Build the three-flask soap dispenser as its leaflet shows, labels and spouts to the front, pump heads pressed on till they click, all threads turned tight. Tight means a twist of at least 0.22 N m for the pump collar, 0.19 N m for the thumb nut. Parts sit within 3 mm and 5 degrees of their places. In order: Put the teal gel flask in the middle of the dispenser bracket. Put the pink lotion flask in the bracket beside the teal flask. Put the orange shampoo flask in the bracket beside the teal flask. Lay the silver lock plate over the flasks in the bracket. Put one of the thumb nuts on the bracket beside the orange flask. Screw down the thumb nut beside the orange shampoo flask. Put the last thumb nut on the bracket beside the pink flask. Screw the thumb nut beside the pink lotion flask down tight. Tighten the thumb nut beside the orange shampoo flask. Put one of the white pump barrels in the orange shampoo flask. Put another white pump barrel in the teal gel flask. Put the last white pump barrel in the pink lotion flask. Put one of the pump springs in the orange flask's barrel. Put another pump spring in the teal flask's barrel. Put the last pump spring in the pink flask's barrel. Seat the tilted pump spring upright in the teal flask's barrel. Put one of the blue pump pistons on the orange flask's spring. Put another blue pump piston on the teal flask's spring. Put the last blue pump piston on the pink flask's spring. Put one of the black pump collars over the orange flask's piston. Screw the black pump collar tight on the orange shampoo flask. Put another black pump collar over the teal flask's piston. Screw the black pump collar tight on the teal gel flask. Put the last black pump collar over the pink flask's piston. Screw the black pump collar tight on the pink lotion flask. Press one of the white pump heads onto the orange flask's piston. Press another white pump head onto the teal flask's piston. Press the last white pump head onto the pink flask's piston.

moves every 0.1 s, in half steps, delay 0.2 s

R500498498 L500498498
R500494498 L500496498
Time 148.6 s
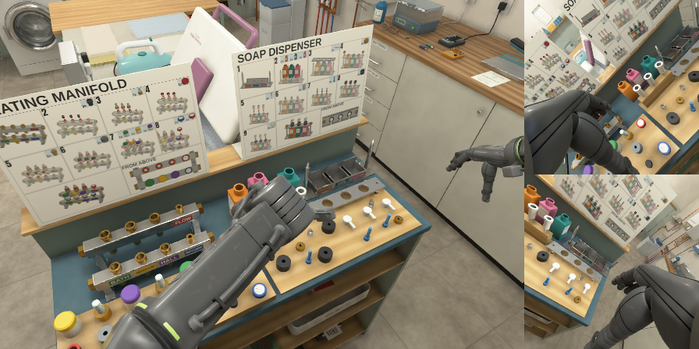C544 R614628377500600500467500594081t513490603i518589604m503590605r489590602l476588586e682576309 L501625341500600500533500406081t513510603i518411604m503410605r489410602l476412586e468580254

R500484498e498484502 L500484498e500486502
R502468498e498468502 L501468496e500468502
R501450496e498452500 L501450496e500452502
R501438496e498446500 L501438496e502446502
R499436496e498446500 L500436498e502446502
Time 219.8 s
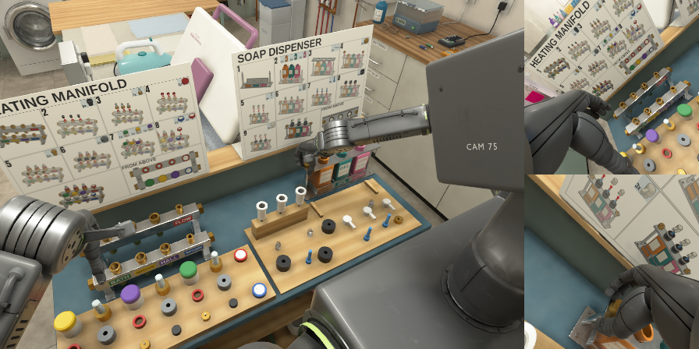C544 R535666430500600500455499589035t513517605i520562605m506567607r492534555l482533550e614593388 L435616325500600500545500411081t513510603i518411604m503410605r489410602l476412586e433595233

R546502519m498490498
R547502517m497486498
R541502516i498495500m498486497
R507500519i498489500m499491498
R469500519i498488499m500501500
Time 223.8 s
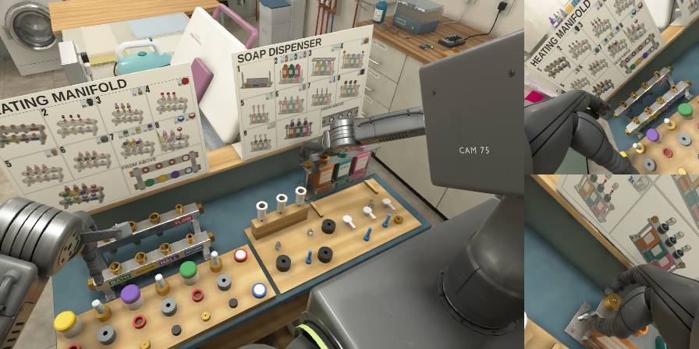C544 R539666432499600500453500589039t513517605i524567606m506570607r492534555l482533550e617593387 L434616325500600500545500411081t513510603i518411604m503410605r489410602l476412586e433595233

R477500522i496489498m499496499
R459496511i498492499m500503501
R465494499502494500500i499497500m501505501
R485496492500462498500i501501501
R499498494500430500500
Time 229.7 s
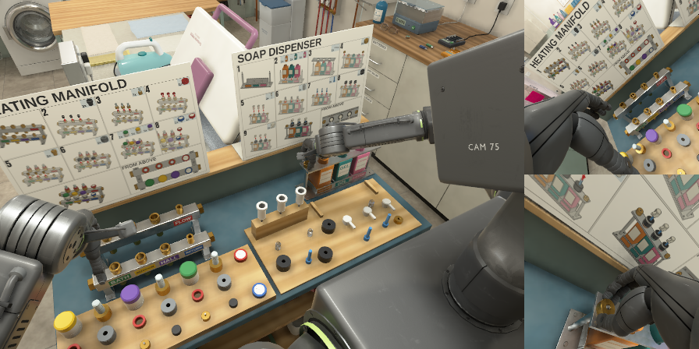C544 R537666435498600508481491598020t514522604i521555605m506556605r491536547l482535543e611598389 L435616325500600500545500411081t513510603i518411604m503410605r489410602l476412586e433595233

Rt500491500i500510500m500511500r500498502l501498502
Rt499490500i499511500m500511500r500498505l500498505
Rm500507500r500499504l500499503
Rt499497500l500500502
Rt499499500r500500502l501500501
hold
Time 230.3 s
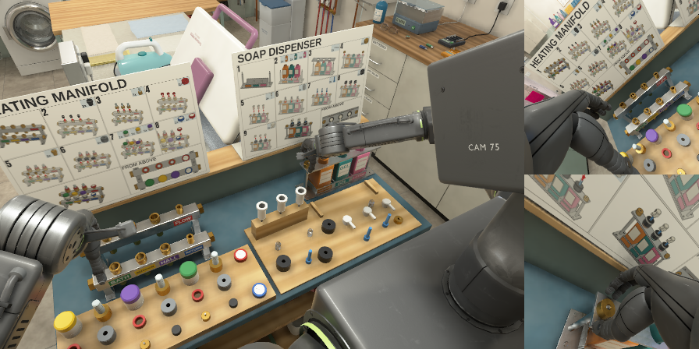C544 R537666435498600508481491598042t514512604i520566605m506568605r491534551l482533546e611598389 L435616325500600500545500411081t513510603i518411604m503410605r489410602l476412586e433595233

R506482497500496500500l500500501
R511460494500488500500r500500502l500500501
R534454484498476498500l500500501
R560464472498466498500l500500501
R589492460498460498500r500500501l500500501e606482465
R608516451498458498500l500500502
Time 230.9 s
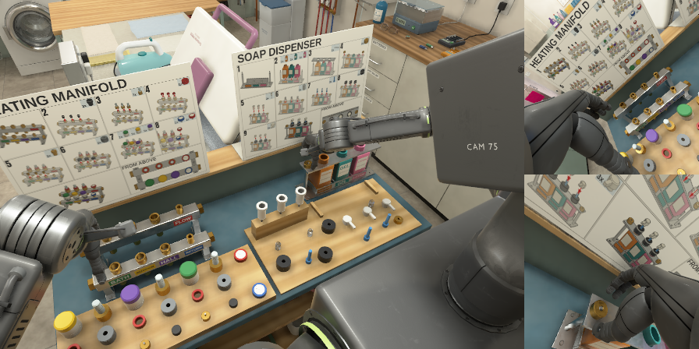C544 R540660434498600508472492596044t513511604i520567605m506568605r491534554l482533548e619594387 L435616325500600500545500411081t513510603i518411604m503410605r489410602l476412586e433595233

R615534445496458499500
R617544443495458497500l501500501
R617546443495460497500
R617548443495460497500
R617548443496460499500
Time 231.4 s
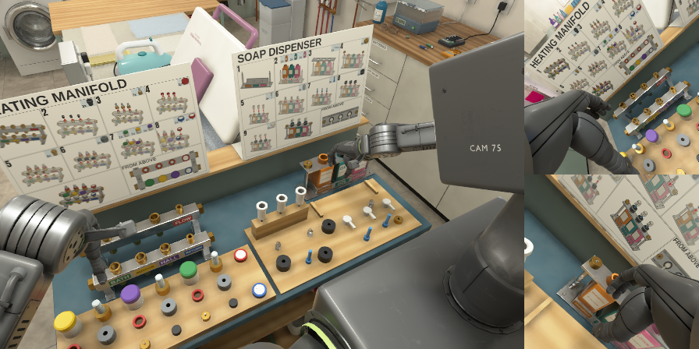C544 R560664424498600506447494584044t513511604i520567605m506568605r491534555l482533550e640594377 L435616325500600500545500411081t513510603i518411604m503410605r489410602l476412586e433595233

R617548443496460499500
R617548445496460499500
R615550445495460497500
R602554451498462498500
R583556461498464498500
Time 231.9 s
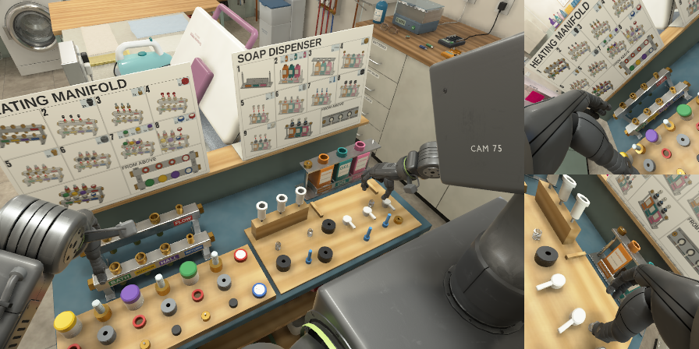C544 R588676411499600502422497562044t513511604i520567605m506568605r491534555l482533550e661596356 L435616325500600500545500411081t513510603i518411604m503410605r489410602l476412586e433595233

R558556473498470498500
R536552484498476498500
R519536491500484498500
hold
R504506497
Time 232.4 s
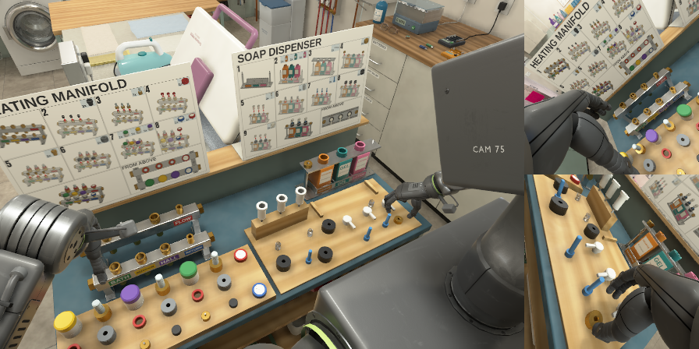C544 R602687404499600500410499543044t513511604i520567605m506568605r491534555l482533550e663597353 L435616325500600500545500411081t513510603i518411604m503410605r489410602l476412586e433595233

hold
hold
R504510499498500500500t500502500i500499500m500498500
R506520501t500505500i500495500m500495500
R504524501
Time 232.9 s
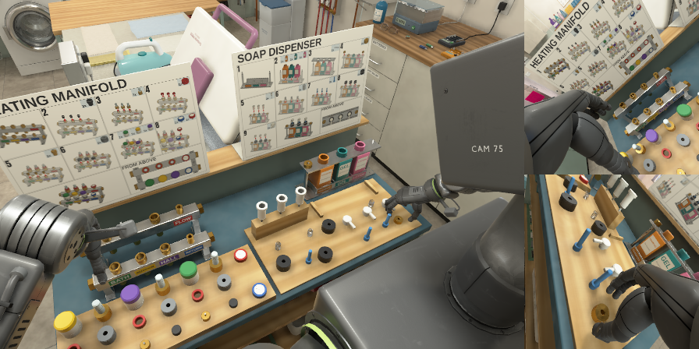C544 R603689404500600501408500540044t513511604i520567605m506568605r491534555l482533550e662597354 L435616325500600500545500411081t513510603i518411604m503410605r489410602l476412586e433595233

R502518500t500505500i500495500m500495500
R502510498t500504500i500495500m500495500
Rt500504500i500495500m500495500
Rt500504500i500495500m500495500
Rt500504500i500495500m500495500
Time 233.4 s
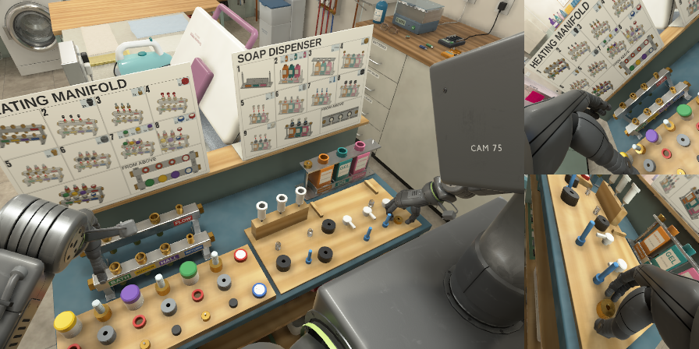C544 R604693404500600500408500540032t513517604i520561605m506561605r491534555l482533550e660598356 L435616325500600500545500411081t513510603i518411604m503410605r489410602l476412586e433595233

R500500500t500504500i500495500m500495500
Rt500504500i500495500m500495500
Rt499500500i500495500m500499500
R502496498t500504499i500499499m500498499
R502476498500504500500t500510498i499497499m499496498r500500498l500500498
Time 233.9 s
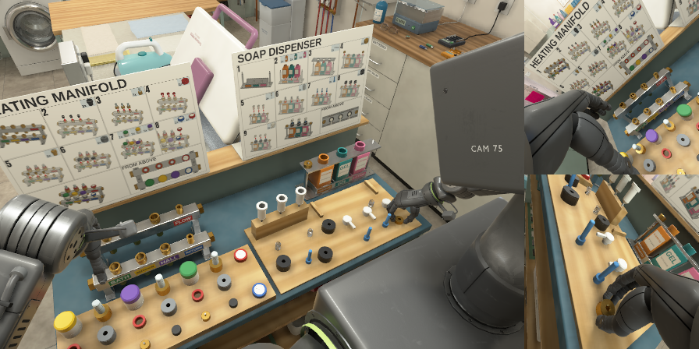C544 R604693404500600500408500540020t513521605i520554606m506554606r491534555l482533550e660598357 L435616325500600500545500411081t513510603i518411604m503410605r489410602l476412586e433595233

R500450500500510500500t501516496i499495498m499493497
R498420514500520500500i499494498r500500497l501500498
R495404533500528500500t501515496i499492498m500492497l501500498
R488412567500532500500m500491497r500500498
R482432594500534500500r500500498l500500498
